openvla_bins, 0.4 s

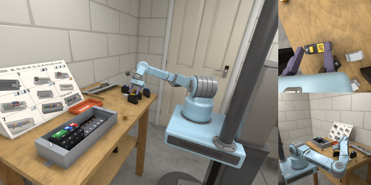R -58 -10 945, -43 88 -20, -80 -27 54, 50. Camera 1325, 6 -93 -37

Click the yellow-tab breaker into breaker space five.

128 137 132 128 129 129 36
